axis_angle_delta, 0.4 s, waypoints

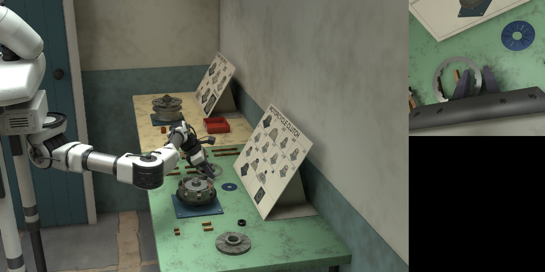R 806 149 17, 54 3 -84, -10 -99 -10, 27. Base. Camera 483 -1480 848, 17 91 -38, 98 -18 -1

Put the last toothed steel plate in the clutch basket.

position: 0.0 0.0 -0.1; rotation: 0.35 0.94 -0.01 0.5; gripper: 0.0
base: 0.0 0.0 0.0
